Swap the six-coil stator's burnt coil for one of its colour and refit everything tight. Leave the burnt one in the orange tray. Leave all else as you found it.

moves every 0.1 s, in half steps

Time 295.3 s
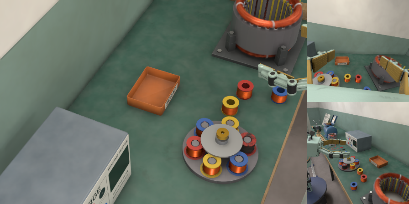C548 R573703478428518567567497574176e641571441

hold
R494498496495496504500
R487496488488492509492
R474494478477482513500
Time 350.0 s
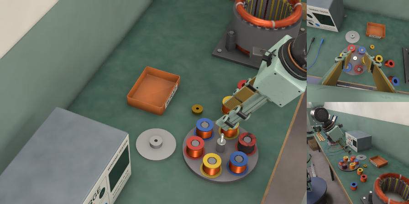C548 R546730450455587519538499593055e584539417

R591524491497502499500
R579528494
R554526495
R533522496
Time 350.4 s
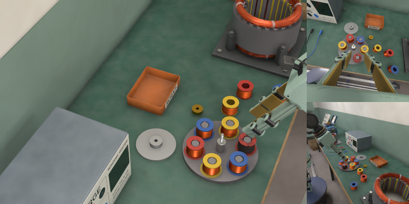C548 R560735449454587519538500592055e598543423

R515512499
hold
hold
hold
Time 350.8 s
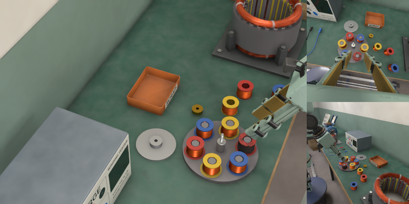C548 R561736449455587518538500592055e599544424

R494516502
R489534504
R488550507
R489554504
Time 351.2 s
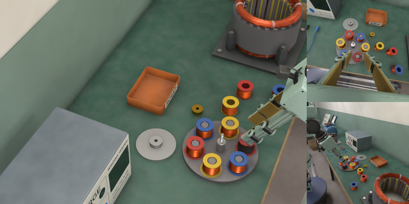C548 R559744450455588518538501592055e597550430

R493550503
R496542501
R500532500
R501524502
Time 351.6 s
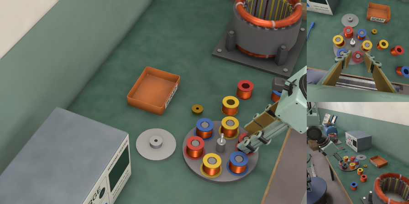C548 R558752450455588518538501592055e596560438

R500514500
hold
R500500500
R502498499502500499479
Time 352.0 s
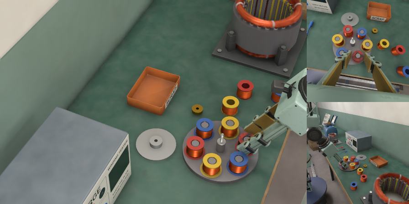C548 R558753450455588518538500592055e596561440

hold
R500500500
hold
hold
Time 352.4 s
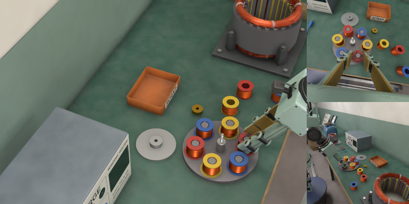C548 R559753450455587519538499592045e596561440

hold
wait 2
R500482500
R498464501
R498448501
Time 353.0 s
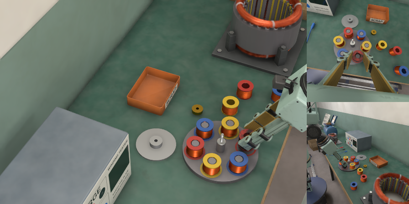C548 R558748450456588519538499592045e596558437

R492444507
R467446525500502500500
R441456548
R425468562
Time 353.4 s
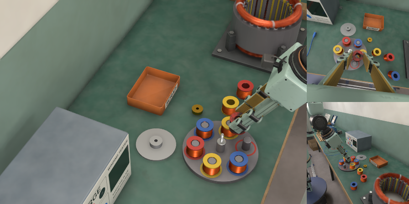C548 R550738457457588518539500592045e590547426

R420476566501502502500
R415482569
R415488569503504503500
R417492568
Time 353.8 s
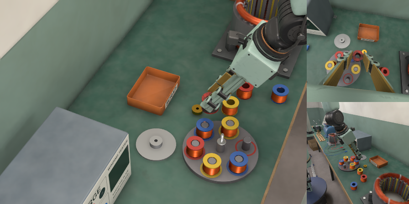C548 R532735472457588518540501591045e577547424

R415496570504504505500
R415500570503504503500
R417504570503504503500
R417510568
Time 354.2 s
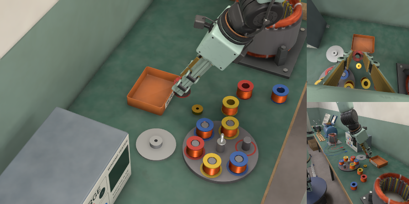C548 R515736487457588519542501591045e566552426

R417514568503504503500
R421524564
R431530556
R453530541
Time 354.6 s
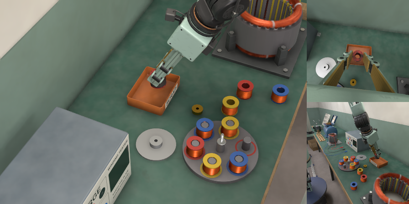C548 R499742499458588520543501590045e555561431

R472528523503502503500
R491514510
R499506503
hold
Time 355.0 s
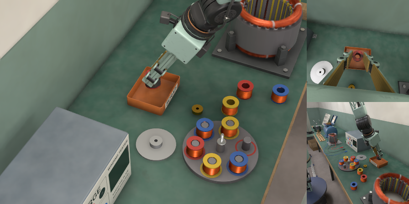C548 R497744501457588521544500590045e553565434

hold
hold
hold
R502518499
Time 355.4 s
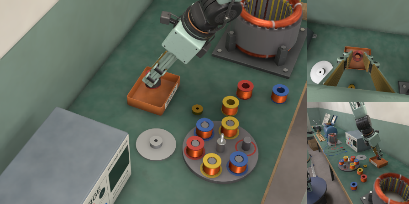C548 R497745501457588521544500590045e553565434

R502534499
R500540500
R502534499
R502528499
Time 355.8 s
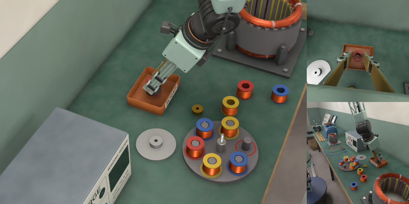C548 R497752501457588521544500590045e551571438

R500524500500500500513
hold
R500502500
hold
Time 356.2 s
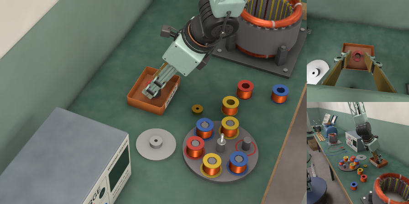C548 R497755501456587521544500590058e551573440

hold
hold
R500484500
R502466499
R515444499500504500500
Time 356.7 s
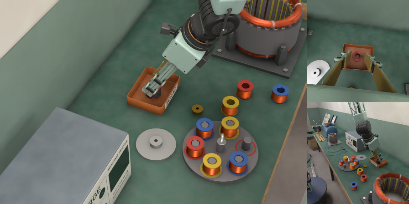C548 R497752501456587521544500590058e552570438

R530434499500506500503
R553430499500510500503
R574438498497512499505
R588452497497514499500
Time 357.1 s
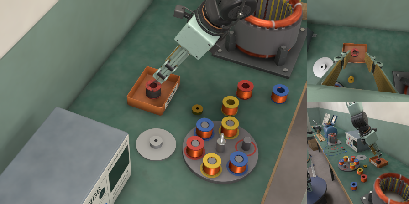C548 R508737501458587525550500586061e560558430

R599464497497516499505
R604478497499518498500
R606486497499520498504
R607498494497520499500
